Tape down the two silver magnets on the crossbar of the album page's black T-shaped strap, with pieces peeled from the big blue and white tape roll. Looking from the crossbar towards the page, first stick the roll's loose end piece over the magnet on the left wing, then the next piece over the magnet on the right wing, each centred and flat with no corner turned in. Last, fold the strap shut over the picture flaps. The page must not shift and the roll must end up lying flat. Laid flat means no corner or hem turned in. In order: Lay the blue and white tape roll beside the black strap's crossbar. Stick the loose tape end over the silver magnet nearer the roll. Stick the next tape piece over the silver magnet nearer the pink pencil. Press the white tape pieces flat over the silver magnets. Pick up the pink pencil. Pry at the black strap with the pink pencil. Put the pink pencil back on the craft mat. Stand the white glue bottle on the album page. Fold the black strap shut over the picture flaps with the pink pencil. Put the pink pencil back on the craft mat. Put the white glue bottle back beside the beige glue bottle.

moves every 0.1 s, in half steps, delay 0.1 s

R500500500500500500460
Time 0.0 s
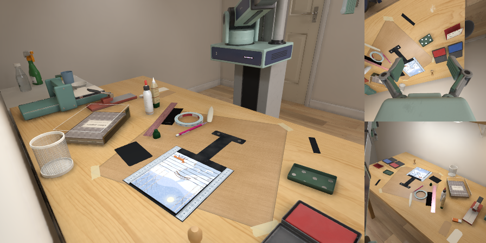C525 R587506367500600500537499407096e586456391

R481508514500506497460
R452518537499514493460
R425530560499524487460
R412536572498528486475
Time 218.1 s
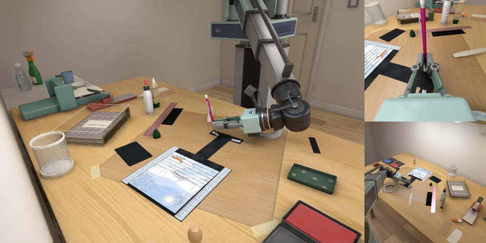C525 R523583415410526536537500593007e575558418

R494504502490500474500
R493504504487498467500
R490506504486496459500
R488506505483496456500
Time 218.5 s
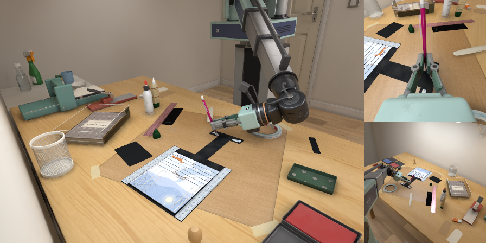C525 R522583416414539534537500593007e572552419

R486508505483496454500
R487510503483494454500
R487510503483494454500
R489512502483492454500
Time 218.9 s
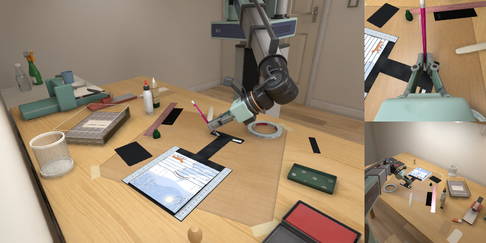C525 R520584417427562527535500594007e564540424

R489512502485492452500
R487514501485490452500
R487514501485490452500
R489514499485490452500
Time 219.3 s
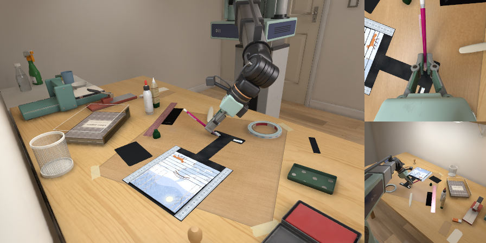C525 R518585417446582518530499595007e552532430

R489516499486492454500
R490514498488492452500
R492514497488490452500
R492510497488490452500
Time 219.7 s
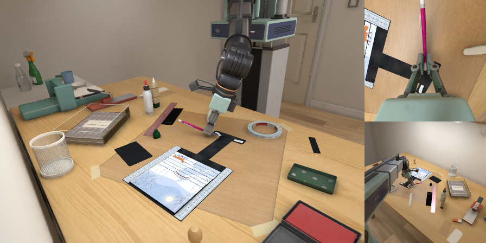C525 R516588417470595509525499597007e539527435

R492506494489492457500
R492504491490494461500
R494500487493494471500
R492498485497496481500
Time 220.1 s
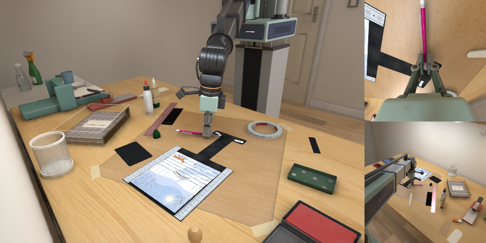C525 R515589416494600502520500598007e526526438

R493494483498498489500
R491494481
R494494487
hold
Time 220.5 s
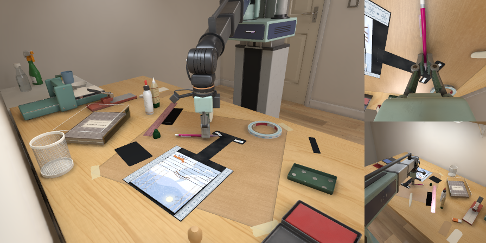C525 R513589414503600500519500598007e520525436

hold
hold
R494492527498468501500
R489484555498436501500
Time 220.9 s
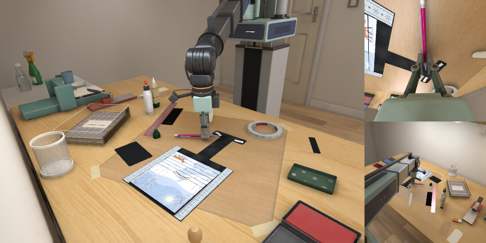C525 R513588413504600500519500598007e520525435

R483482578498410504500
R483486584498402504500
R482496585498400504500
R483506581498406504500
